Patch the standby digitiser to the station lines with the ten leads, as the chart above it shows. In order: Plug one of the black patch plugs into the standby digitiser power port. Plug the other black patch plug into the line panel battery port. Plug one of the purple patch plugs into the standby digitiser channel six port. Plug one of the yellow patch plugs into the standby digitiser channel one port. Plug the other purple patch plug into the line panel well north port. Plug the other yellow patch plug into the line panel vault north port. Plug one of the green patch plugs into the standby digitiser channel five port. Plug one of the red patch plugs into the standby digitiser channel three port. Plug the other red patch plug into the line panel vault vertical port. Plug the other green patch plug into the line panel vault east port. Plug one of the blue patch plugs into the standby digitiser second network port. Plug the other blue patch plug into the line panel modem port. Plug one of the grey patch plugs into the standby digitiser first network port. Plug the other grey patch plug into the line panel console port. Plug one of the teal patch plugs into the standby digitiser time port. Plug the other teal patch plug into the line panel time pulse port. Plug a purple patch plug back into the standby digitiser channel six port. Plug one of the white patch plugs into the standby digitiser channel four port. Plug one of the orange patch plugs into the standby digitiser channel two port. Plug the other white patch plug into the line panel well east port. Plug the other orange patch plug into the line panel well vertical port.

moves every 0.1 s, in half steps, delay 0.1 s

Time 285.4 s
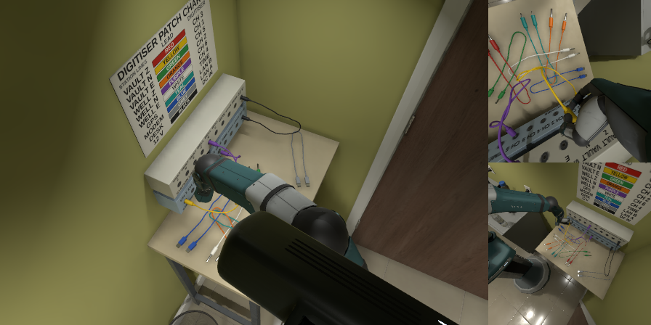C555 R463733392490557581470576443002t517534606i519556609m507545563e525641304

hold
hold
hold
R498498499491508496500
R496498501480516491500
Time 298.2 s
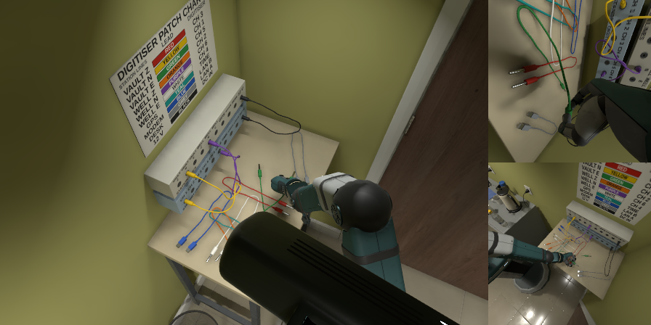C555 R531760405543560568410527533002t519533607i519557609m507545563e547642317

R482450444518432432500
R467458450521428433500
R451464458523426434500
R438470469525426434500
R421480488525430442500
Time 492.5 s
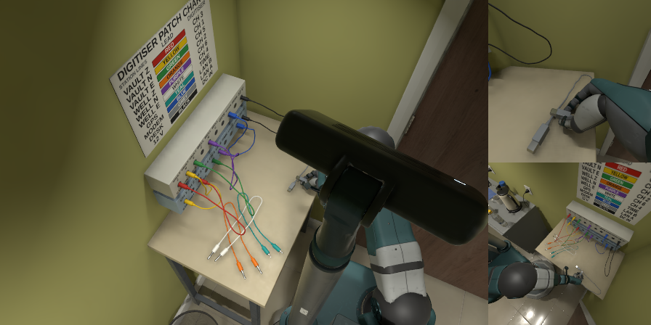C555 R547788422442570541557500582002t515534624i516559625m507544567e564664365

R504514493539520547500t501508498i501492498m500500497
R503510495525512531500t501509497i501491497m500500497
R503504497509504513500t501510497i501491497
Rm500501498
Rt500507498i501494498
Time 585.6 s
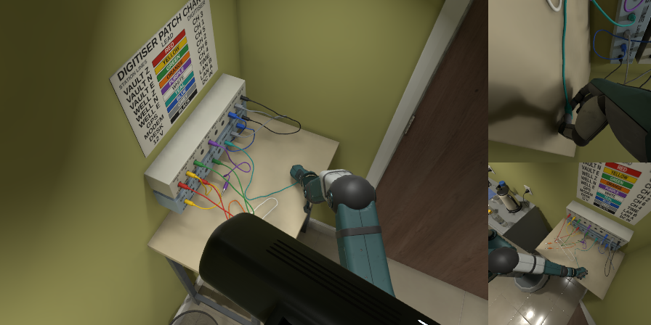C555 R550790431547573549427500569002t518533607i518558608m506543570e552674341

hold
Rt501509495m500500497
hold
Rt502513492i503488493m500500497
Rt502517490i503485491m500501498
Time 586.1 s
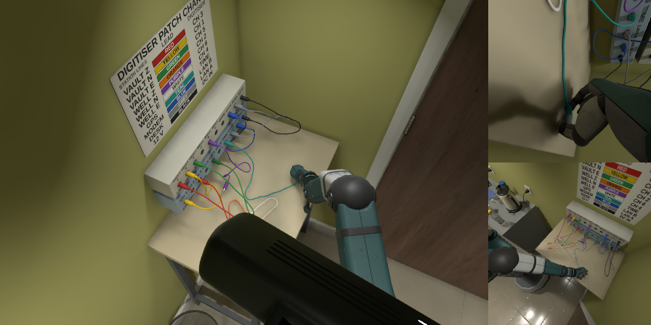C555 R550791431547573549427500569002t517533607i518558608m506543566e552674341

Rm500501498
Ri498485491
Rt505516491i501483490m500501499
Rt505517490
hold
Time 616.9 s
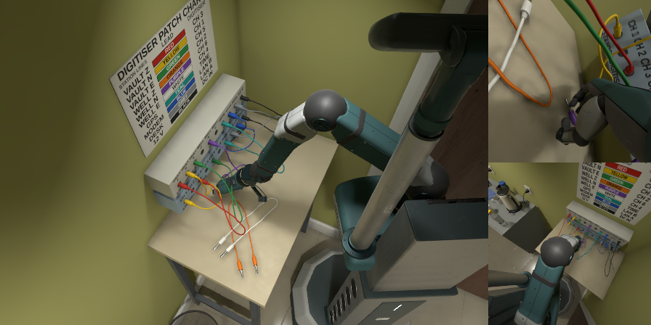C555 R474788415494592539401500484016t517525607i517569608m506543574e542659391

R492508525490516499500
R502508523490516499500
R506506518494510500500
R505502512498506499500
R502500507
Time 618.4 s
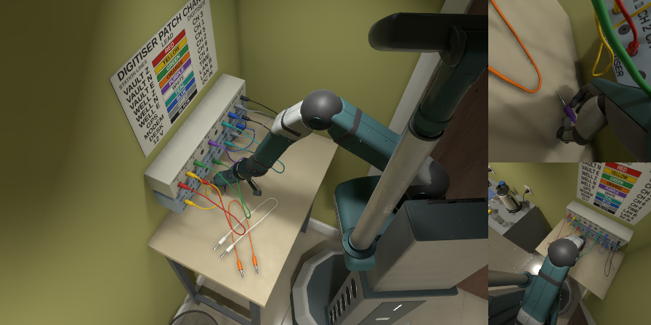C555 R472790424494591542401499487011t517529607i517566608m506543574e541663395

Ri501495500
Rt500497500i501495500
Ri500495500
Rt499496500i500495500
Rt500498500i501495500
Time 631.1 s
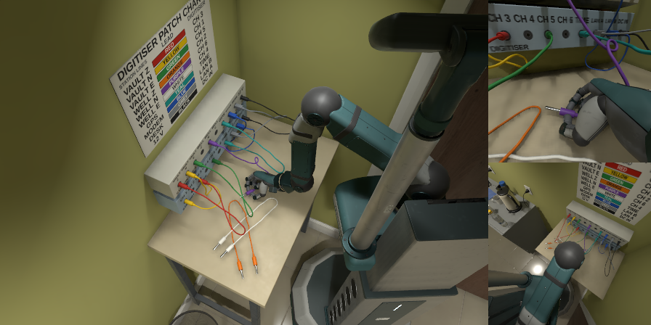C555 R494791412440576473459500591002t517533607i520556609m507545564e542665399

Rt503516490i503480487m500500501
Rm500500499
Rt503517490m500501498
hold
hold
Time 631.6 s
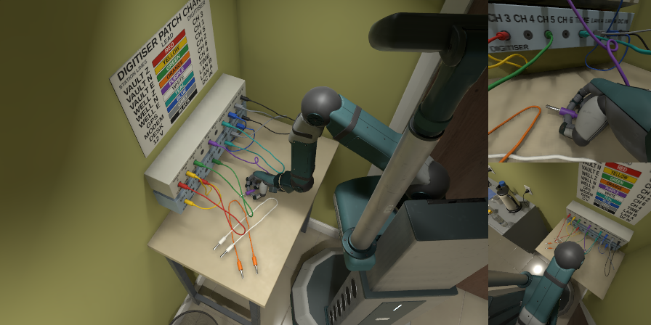C555 R494791412440576473459500591002t517533607i519555609m507545564e542665399

R506500491509488490500
R510490484520476478500
R515468475530460464500
R518442472532450455500
R520412472519460457500
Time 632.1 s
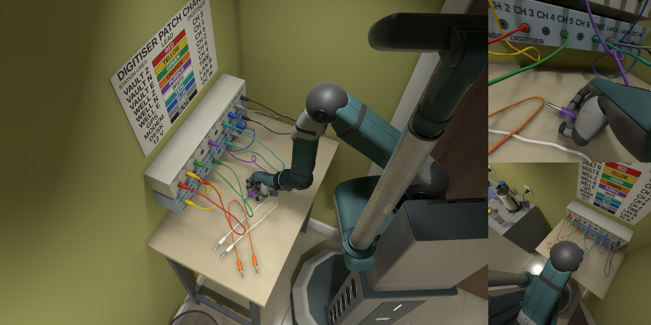C555 R497788409458587475443496582002t518533607i519555610m507545563e546657396

R516388477501480465500
R510384486479512478500
R503392495464542489500
R498414501455564497500
R495436505452576502500
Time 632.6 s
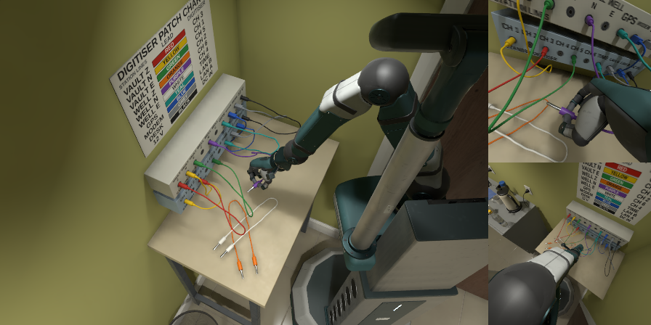C555 R502761404483593467441517579002t518533607i519555610m507545563e570632385

R494458509453582504500
R493472513455584505500
R492488523460582504500
R491502535464580505500
R489520549470572505500
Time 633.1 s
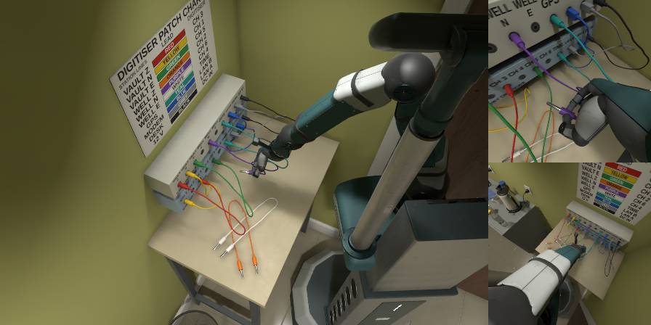C555 R498750408444572459512556582002t518533607i519555610m507545563e576628383

R492532556479558503500
R494532546487536501500
R497524534494520500500i505480486m500500499
R501512519498510501500
hold
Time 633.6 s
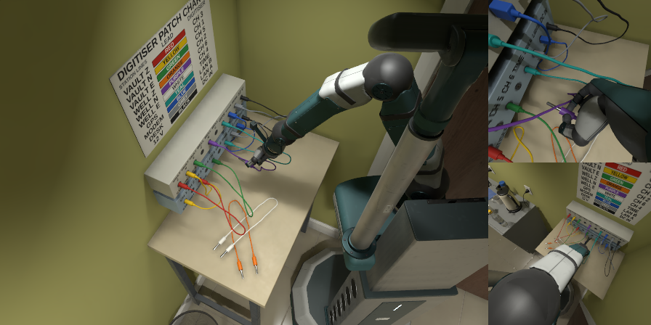C555 R495756419429566474540568562002t518533607i518555610m507545563e570632388

hold
R501500502
hold
hold
hold
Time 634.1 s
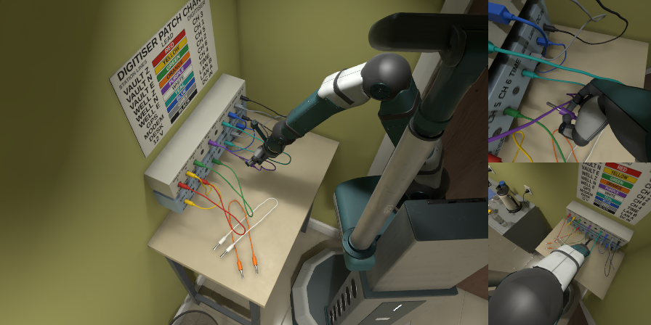C555 R496757420429565475540568561002t518533607i518555610m507545562e570633389

hold
R492502508501494496500
R481506516500490492500
R469510525499486487500
R461510531500482485500
R458508533501484488500
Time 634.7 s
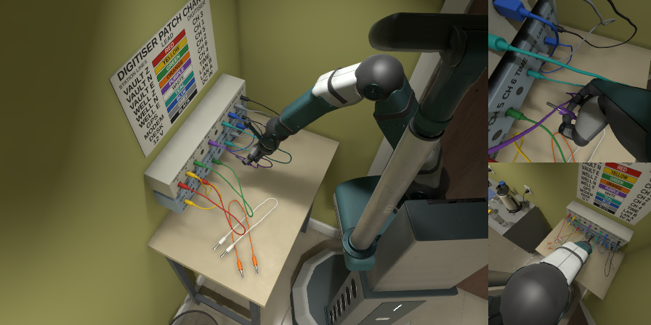C555 R492758423435570470540565564002t518533607i518555610m507545562e567636391

R459504529500488492500
R468502521
R478500513501498498500
R488500507
hold
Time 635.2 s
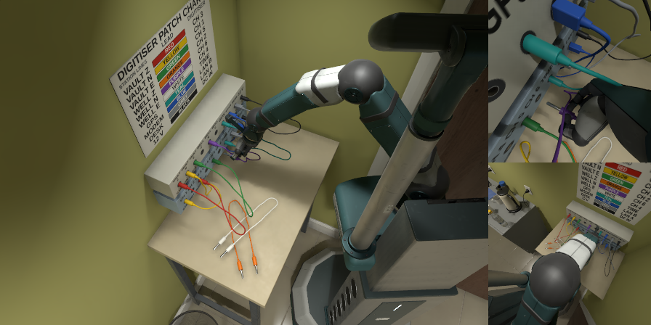C555 R483760429443574464538563568002t518533607i518555610m507545562e560642395

hold
hold
R493498504501500502500
R485498509
R485500509
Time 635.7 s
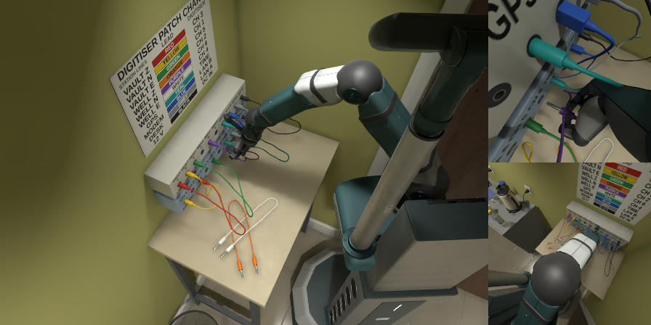C555 R481759430442574465538563568002t518533607i518555610m507545562e559643396

R488500507
R488498505
R488498505
hold
hold
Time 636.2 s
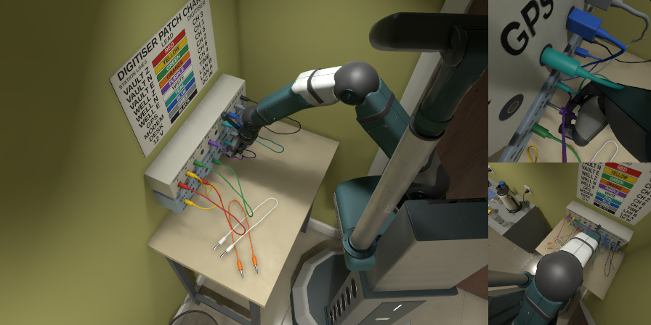C555 R479760432442574465538563568002t518533607i518555610m507545562e558644397

R494498500
hold
hold
hold
hold
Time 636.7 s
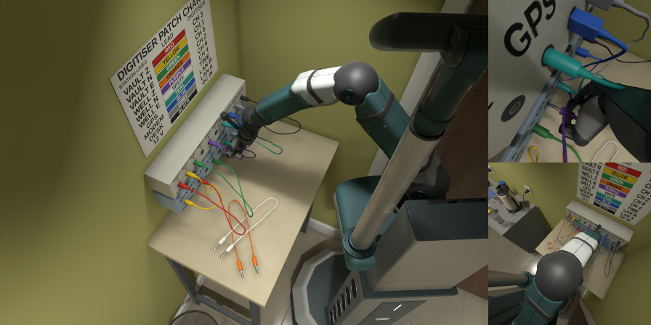C555 R479760432442573465538563568002t518533607i518555610m507545562e558644397

hold
R491500502
R489500501
R489498501
hold
hold
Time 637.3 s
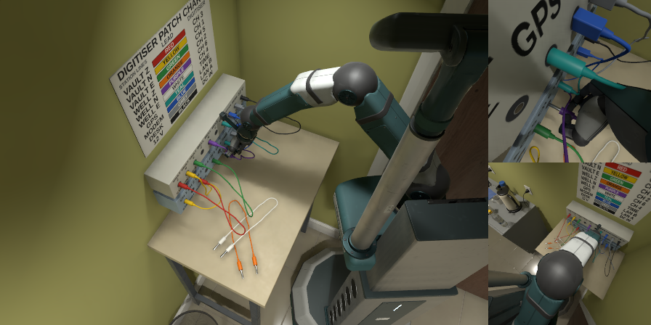C555 R478760432442573465538563568002t518533607i518555610m507545562e557645397

hold
hold
R496498501
hold
hold
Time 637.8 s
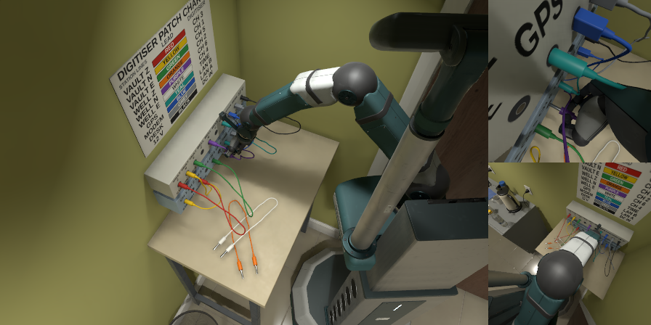C555 R478760432442573465538563568002t518533607i518555610m507545562e557645397

R496498501504506509500
R495500503505516520500
R495498503504518524500
R495498503504518524500
R497498503504518524500
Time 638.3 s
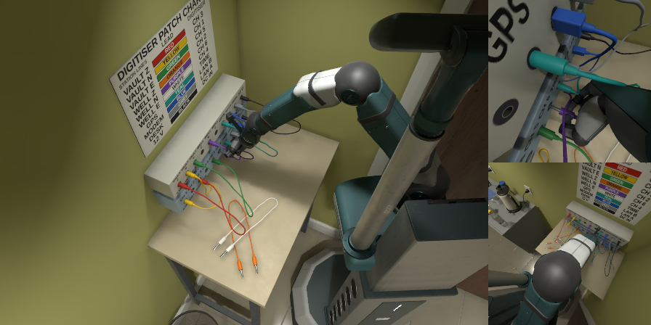C555 R476760432427564476537567564002t518533608i518555610m507545562e559643395

R495500505502518523500
R490498508500510515500
R483498510t503518489i505479485
R478498513501500502500
R474496514
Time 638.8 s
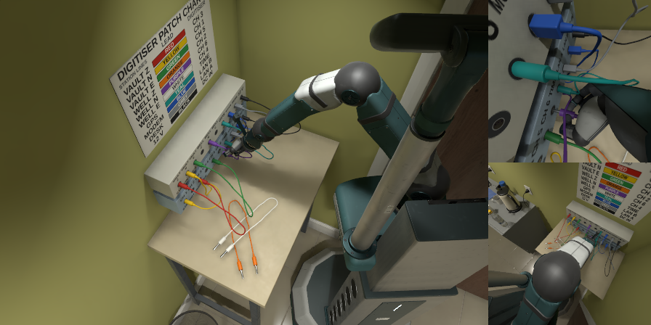C555 R475760433419556482535570562002t516533608i518555610m507545562e558643396

R469498515
R467498516
hold
R472500513
R472500511
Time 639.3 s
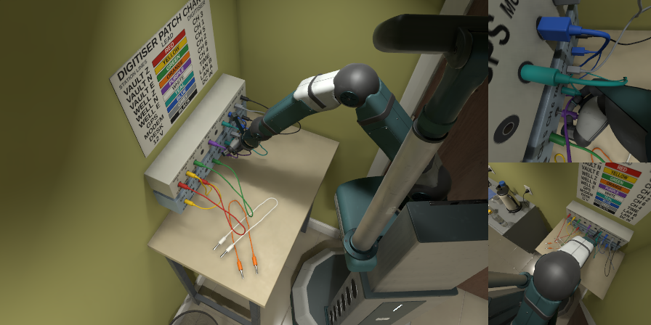C555 R473759435419556483535570562002t514533607i518555610m507545562e557645396

hold
hold
hold
hold
R488500505t506517490i505481486m500500501
R500500500t506512494i503488491m500499504
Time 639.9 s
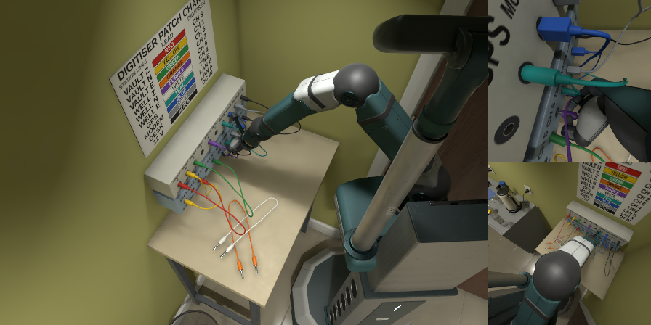C555 R473759435419556483535570562002t513533607i518555610m507545562e557645396

R502500499t504503498i500501496m500498508
Rt503498500i499509498m500500507
R498500499500500500500i499509497m500500504
R501502496t502498499i499509499m500500502
R508506484500498500500t502500498m500500502
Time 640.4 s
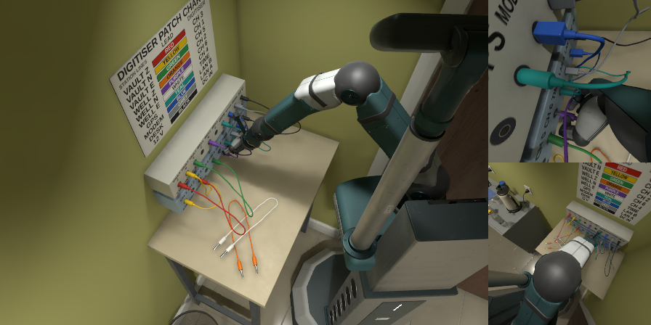C555 R474759435418555483535570562007t516530609i518561608m507544570e558644396

R517508475t502501497i500503500m500500504
R513504483500498500500t501501497i500500501
R504502493t499503498i500499500
Rt499505499i500497499m500500498
Rt500507499i501495498m500500497
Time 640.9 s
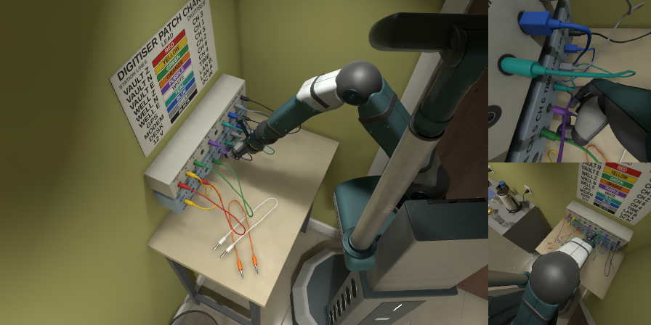C555 R477760432418555483534570562009t519531605i518565608m507544574e559643395

Rt500505499i501496499m500500497
Rm500500497
Rt500504499m500500497
R502502501m500500497
Rt500506498i500497499m500500497
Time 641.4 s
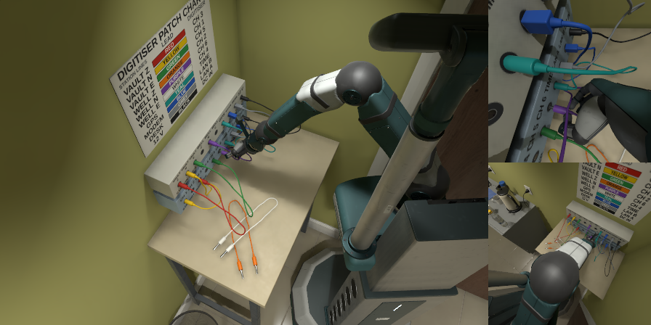C555 R477760431418555482534570562003t518534606i519561606m507544570e559642395

Rt501508496i501495498m500500497
Rt501509496
Rt501509496i501495499
R497502503t501510495i501495498
R490502506t501511495i501494498
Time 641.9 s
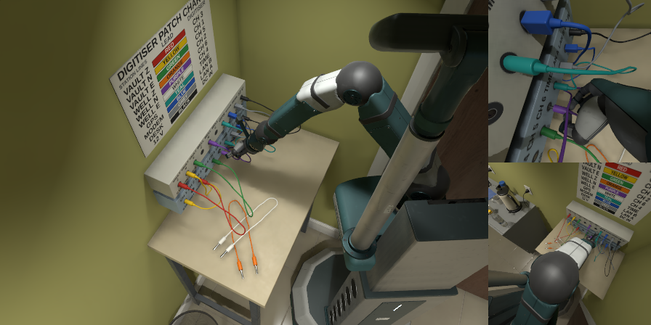C555 R477760431418555482534570562001t518535606i519558606m507544566e559642395

R483504510t501512494i501493496
R478504513i501492496
R478504513t503513494
R481504510i501491496
hold
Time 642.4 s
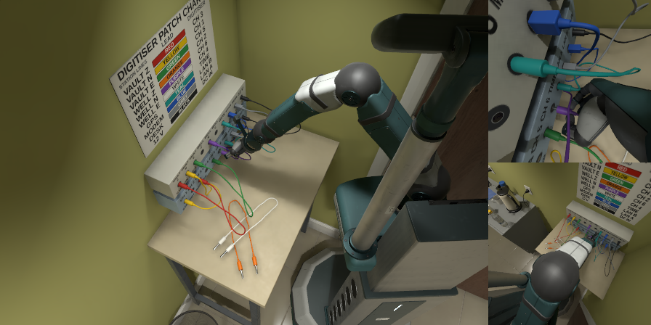C555 R475760432419555482534570562001t513535605i519558606m507544566e558644395

Rt506514494i502490495m500500499
hold
R483504508t506515493i502490494
R480504511
R479504511t507516493i502489494m500501499
hold
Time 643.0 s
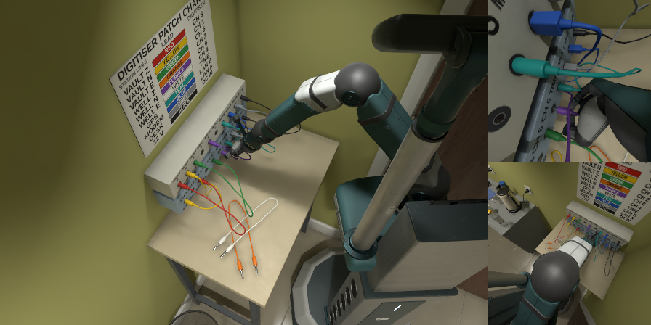C555 R475760433419555482534570562001t512535604i518558606m507544565e558644396

Rt508517493i503488493m500501498
hold
hold
R479504509500498500500
Rt508518491i494491494
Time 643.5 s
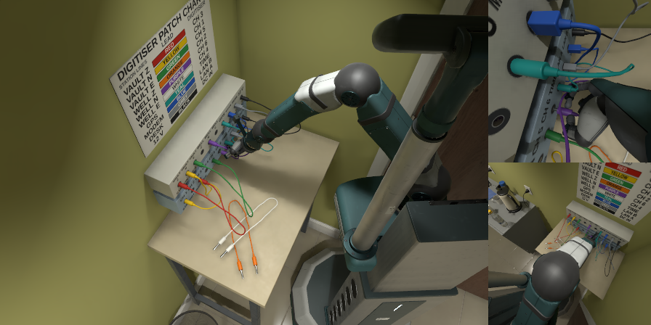C555 R475760433418555483535571561001t512535605i527557606m507545563e558644396

R477504510
R475506510
R478508507i501488493
hold
R480508507
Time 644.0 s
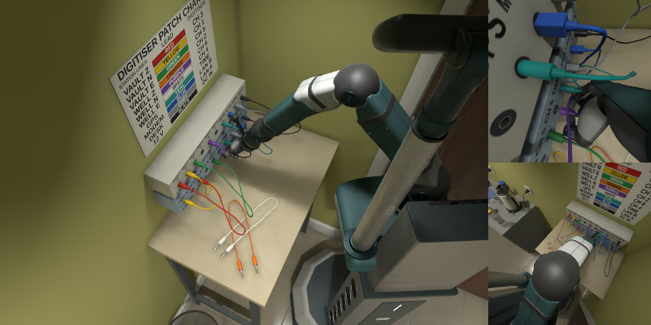C555 R474760433419556483535570562002t512535605i522558606m507545563e557644396

hold
hold
hold
R480506507
R491502504t507516493i496491495m500499501
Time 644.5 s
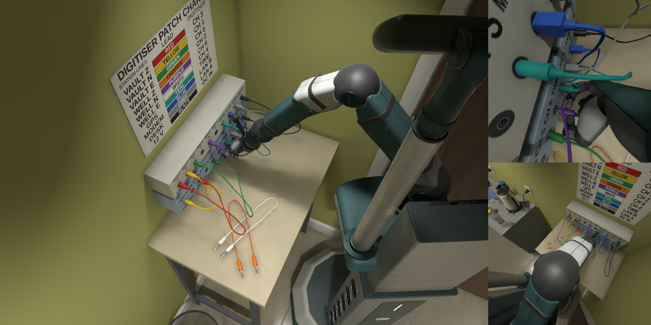C555 R474760433418555483535571562001t512535605i525557606m507545563e557644396

R500500500t506508497i495496498m500499505
R503500497t505499501i495503501m500498508
R503502497t505496501i498506501m499501507
R508506494t505496501i498506501m499500506
R513510491500500500500t504497500m500500505
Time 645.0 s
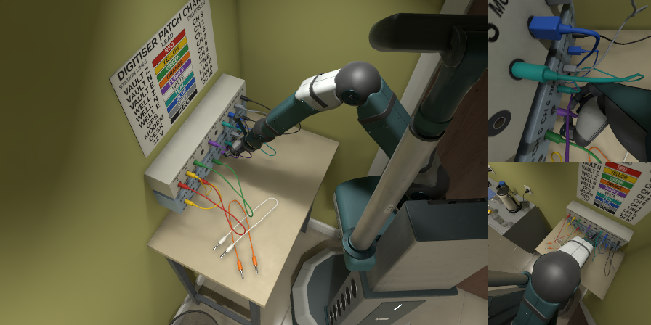C555 R475759433419555483534570562006t516531608i519561607m506544571e559643396

R510506492t503499498i499501500m500500503
Rm500500503
Rt500501498
Rt499501499
Rt499502499
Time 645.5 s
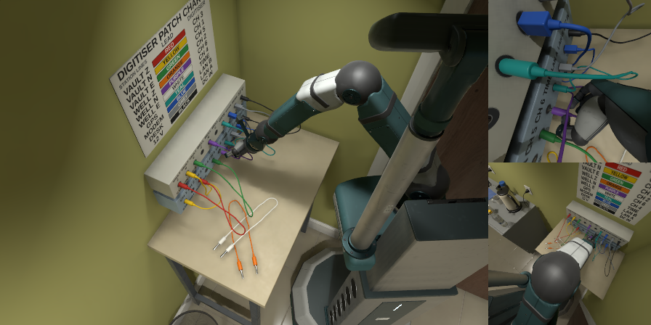C555 R477760432419555483534570562009t519529606i518564608m506544575e559643395

hold
Rt499500500i501495500m500500499
hold
Ri501495500
Ri500495500
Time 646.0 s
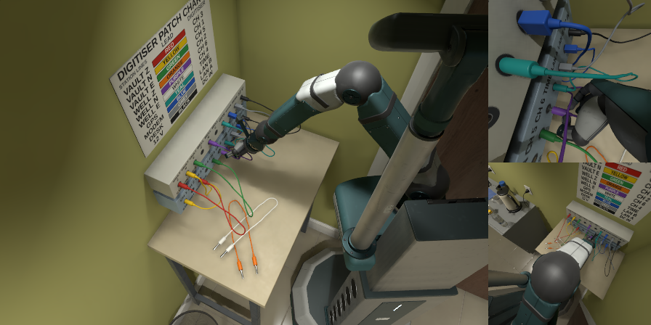C555 R477760432419555483534570562007t518530606i518560608m506543575e559643395

Ri500495500
R493500504i500495500
R485500509i501495500
R481500510i500499500
R481500510t501507498i501493496m500500498
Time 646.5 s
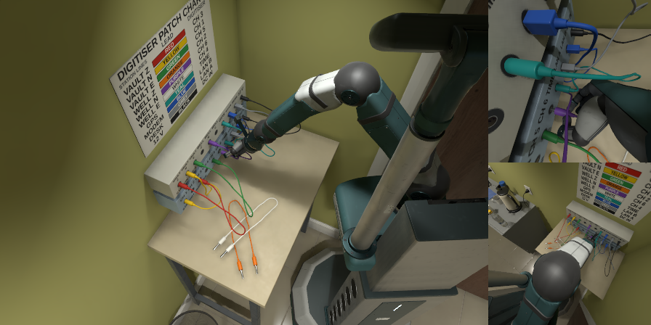C555 R475760433419555483535570562004t517529606i519554609m506543574e558643396

Rt502514495i503488491m500500497
Rt503518492i504484489m500500497
Rt503518491m500500497
R493504504i504483488m500500497
R493504504i504482488m500500497
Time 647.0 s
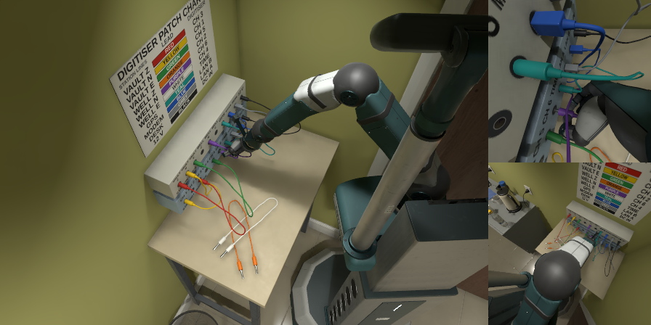C555 R474760433418555483534570562002t517532607i519555609m506544571e558644396

Rt503518490m500500497
R488506505
R486506507m500500497
hold
hold
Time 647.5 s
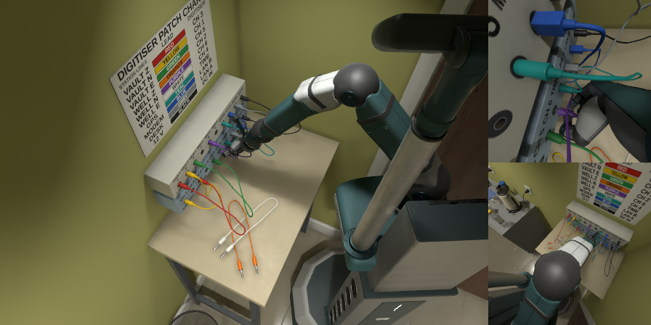C555 R474760433418555483534570562002t516533607i519555609m506544566e557644396

R483508510m500500497
R480508511
R481508510
hold
hold
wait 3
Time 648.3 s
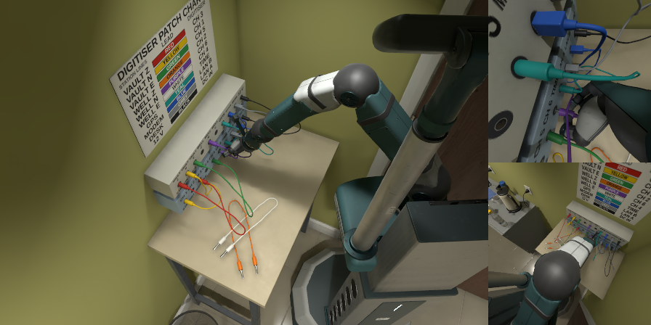C555 R474760434418555483534570562002t515532607i519555609m506544563e557645396

R481508510
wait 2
R491502502t504516492i504484489m500501501
R499498496t503509495i502493494m500500504
R499498496t502501499i500504498m500499509
R501498496t501498500i499508499m500500507
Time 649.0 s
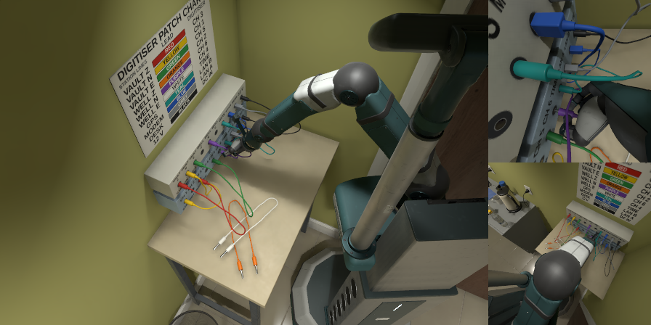C555 R474760433418555483535570562002t516533607i519555609m506544565e558644396

R506498493500498500500t501497500i498508499m500500506
R511500490i499507500m500499503
R513500489500504506500t501499499i500502500m500500502
R513500489499508512500m500500502
R515502491498510514500t500501499
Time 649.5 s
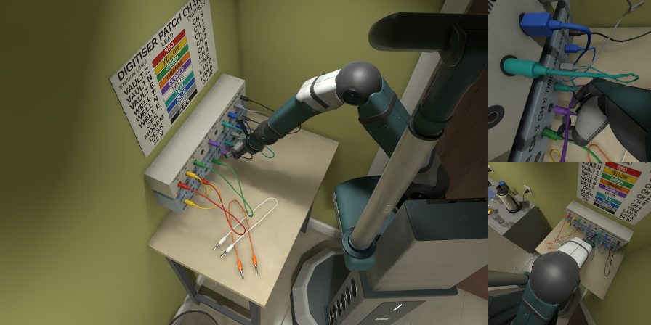C555 R476759432416553484533571562009t518530607i518564608m506543573e559642395

R515502491498510514500t500501500i500499500m500500502
R510500494499506510500
hold
Rm499501500
hold
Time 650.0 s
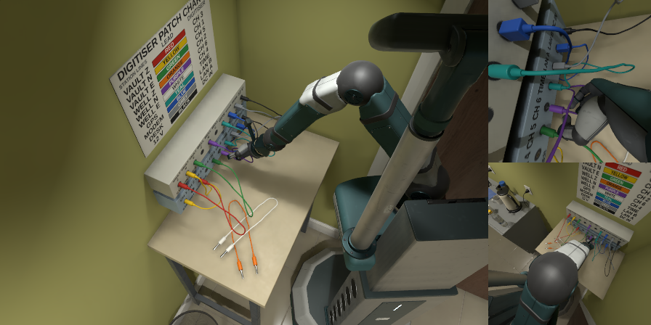C555 R478759430412545489531574560007t518531606i518563608m506543575e560642394

hold
hold
hold
hold
Rm501501500
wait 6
Rm499500500
hold
hold
hold
hold
hold
Rm500499500
hold
Rm501500500
hold
hold
hold
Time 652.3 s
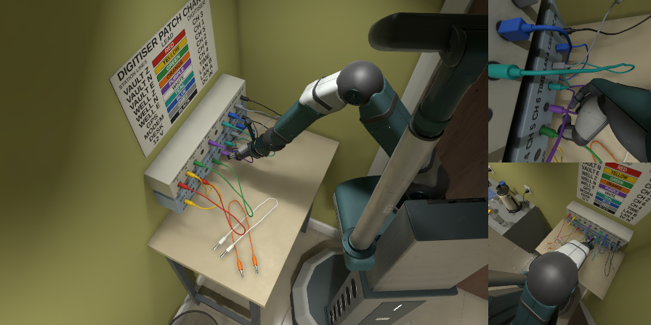C555 R478759430412546489531574559007t518531606i518563608m506543575e560642394

hold
hold
hold
Rm499500501
hold
hold
Rm500501500
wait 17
Rm500500499
hold
hold
hold
hold
Rm500500501
hold
hold
hold
hold
hold
hold
hold
Rm501501500
hold
hold
hold
Rm499500500
hold
hold
R498500501t500505500i501495500
R495500503
Ri501495500
R498498501i500495500
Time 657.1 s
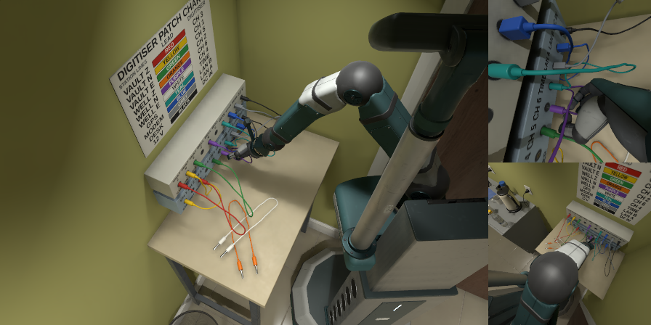C555 R478760430412546489531574559001t518535606i519559608m506544574e559642394

Ri500495500
Rt500501500i500495500
R493500502t500498500i500499500
R488500505t500505497i501493496m500500499
R490500506t502512493i503488492m500500497
